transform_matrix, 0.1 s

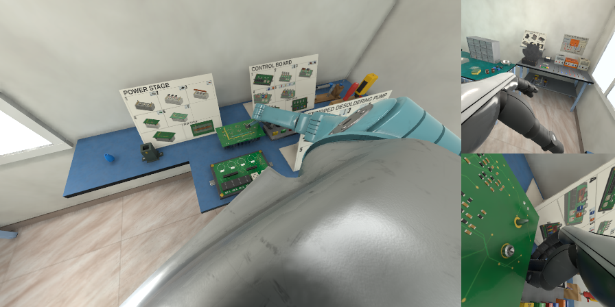R 385 -634 819, -36 -34 -87, 68 -73 1, 28, tips 13 26 124, 21 67 124, 4 71 125. L 421 297 1185, 76 11 -64, 15 -99 0, 96, tips 15 12 123, 21 -106 124, 4 -106 125. Base. Head -44 56. Camera 90 -49 1448, 40 -38 -83, -69 -72 0
right matrix: 0.641 0.680 -0.356 0.385 0.589 -0.733 -0.340 -0.634 -0.493 0.008 -0.870 0.819; gripper: 0.028; thumb: 0.013 0.026 0.124; index: 0.021 0.067 0.124; middle: 0.004 0.071 0.125
left matrix: 0.637 0.145 0.757 0.421 0.094 -0.989 0.111 0.297 0.765 0.001 -0.643 1.185; gripper: 0.096; thumb: 0.015 0.012 0.123; index: 0.021 -0.106 0.124; middle: 0.004 -0.106 0.125
base: 0.000 0.000 0.000
head: -0.762 0.979

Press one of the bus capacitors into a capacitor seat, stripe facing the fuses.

right matrix: 0.641 0.680 -0.356 0.385 0.588 -0.733 -0.340 -0.634 -0.493 0.009 -0.870 0.819; gripper: 0.037; thumb: 0.014 0.020 0.124; index: 0.021 0.072 0.125; middle: 0.004 0.073 0.125
